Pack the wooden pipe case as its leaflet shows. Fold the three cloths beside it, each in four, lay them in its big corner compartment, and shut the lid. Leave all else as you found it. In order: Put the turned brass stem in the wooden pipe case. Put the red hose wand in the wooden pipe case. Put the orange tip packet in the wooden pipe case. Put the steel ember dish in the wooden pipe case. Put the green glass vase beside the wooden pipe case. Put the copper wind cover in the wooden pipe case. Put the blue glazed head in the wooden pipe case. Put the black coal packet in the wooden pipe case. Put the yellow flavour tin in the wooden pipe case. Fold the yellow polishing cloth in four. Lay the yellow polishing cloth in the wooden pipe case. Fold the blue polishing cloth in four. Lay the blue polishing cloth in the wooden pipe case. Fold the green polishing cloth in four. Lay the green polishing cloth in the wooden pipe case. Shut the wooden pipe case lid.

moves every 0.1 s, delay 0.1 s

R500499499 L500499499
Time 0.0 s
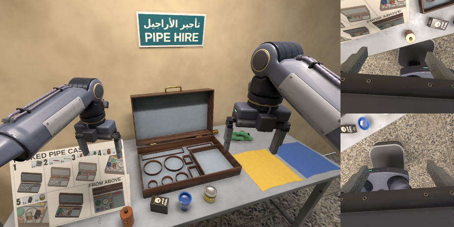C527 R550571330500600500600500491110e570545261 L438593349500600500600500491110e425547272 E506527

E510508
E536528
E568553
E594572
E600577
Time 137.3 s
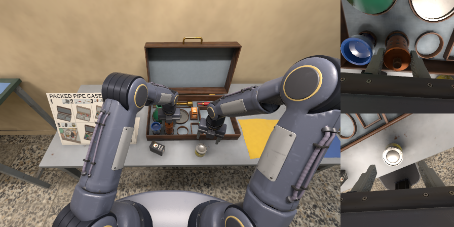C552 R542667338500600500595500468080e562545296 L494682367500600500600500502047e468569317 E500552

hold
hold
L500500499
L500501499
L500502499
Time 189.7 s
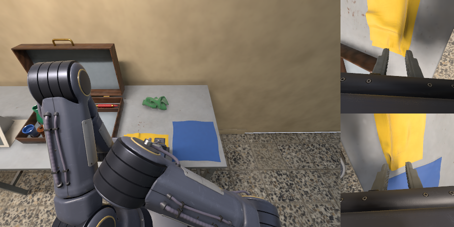C552 R486684335500589546504454589036e481565268 L437684334498589545505545411036e439555310 E500552

R514477511483505502504 L500482506482494497504
R513479510484505502500 L500482505484494497500
R511482508486504502503 L499485503486495498500
R509485506488503501500 L499488502488496499500
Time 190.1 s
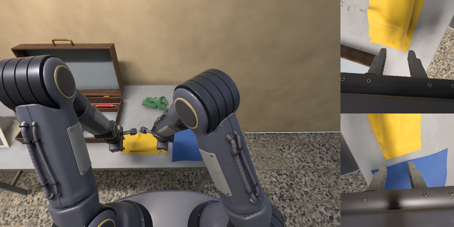C552 R491674339500598521512479597043e518550296 L436676337499598521515521403040e439545297 E500552

R508487504490503501500 L500489502490496499504
R506491503492503501500 L500492501493497499500
R504493502495502501500 L500494501495498499500
L500497499
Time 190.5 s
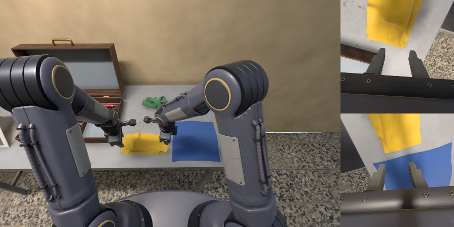C552 R493670341500600510516490598043e528550302 L436673338500600509519509402044e439545296 E500552

R501498499499500500500 L501498499499500500500
hold
hold
hold
hold
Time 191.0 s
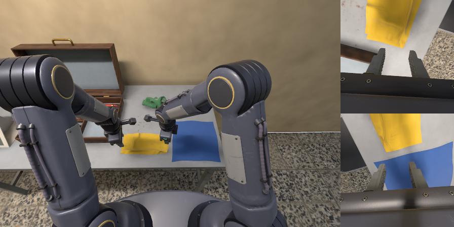C552 R493670341500600509516491598043e529550302 L436672338500600508519508402044e439545296 E500552

R500500499 L500499499
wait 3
R505499500 L502500500500497500500
R509498502500499500503 L504501501500494500500
R515497504499498500500 L507502502499490500500
R519496504499498500500 L509503502499487499503
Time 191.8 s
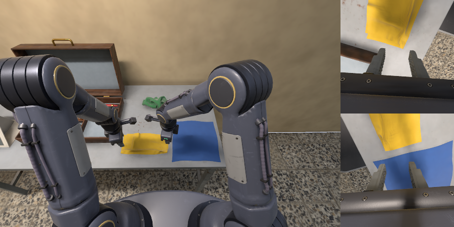C552 R495670342500600509516491598043e530550302 L437673338500600508523508403044e440545297 E500552

R523495505499497500500 L510503503499485499500
R525494506499497500500 L511504503499484499500
R526494507498497500500 L511504503499483500500
R526495507498497500500 L511504503499482500500
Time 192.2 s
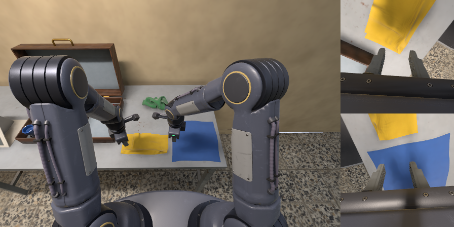C552 R505668345500600507511493599046e540549303 L441675340499600506545506411047e447547300 E500552

R525495506498497500500 L511503504499483499500
R525494506499497499503 L511504504499483499503e518507507
R525494507499497499500 L511504503499483499500e519507506
R526494507498497500504 L511504503499482499500
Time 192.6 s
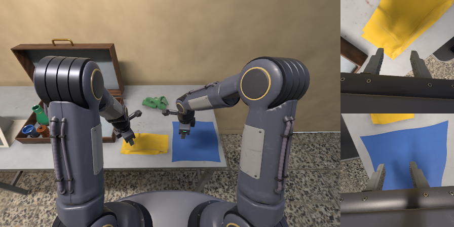C552 R514666347500600504507496600046e546549304 L445676342499600504564504423050e452549302 E500552

R526494507498497500500 L511504504499482499500
R525495506499497500500 L511504504499483499500
R524496505499497500500 L511504503499483499500
R525497505499498500500 L510504503499483500504
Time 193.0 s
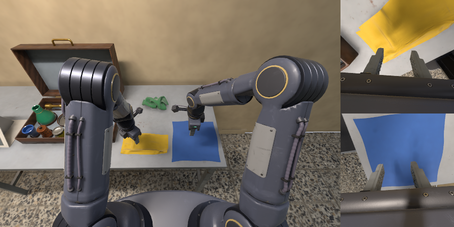C552 R524664351500600502503498600050e554549303 L449678344499600503581502441050e459551304 E500552

R526500505499499499500 L510505503499483500500
R526503504499499499500 L511506504499483499500
R525505502 L511507504499483499500
R526506502 L511508504500483499500
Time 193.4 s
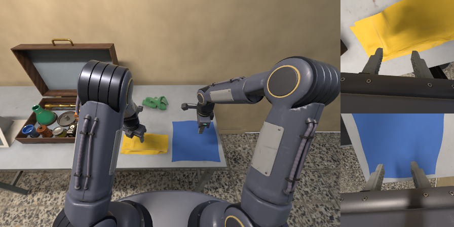C552 R534664353500600500500500600050e559549303 L453681345499600501593501463054e465554306 E500552

R525507502 L511511503500483500500
R525507502 L510514504500483500500
R522507501 L509518504500484500500
R520506501 L508521503500486499500
